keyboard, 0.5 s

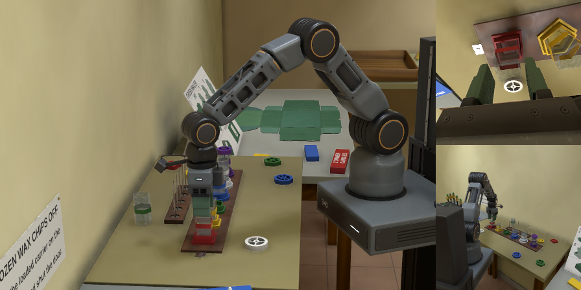R -53 664 1564, 0 100 0, 12 0 99, 46. Base. Camera 758, -1 31 95, 100 3 0

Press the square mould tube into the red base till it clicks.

> f18 x40
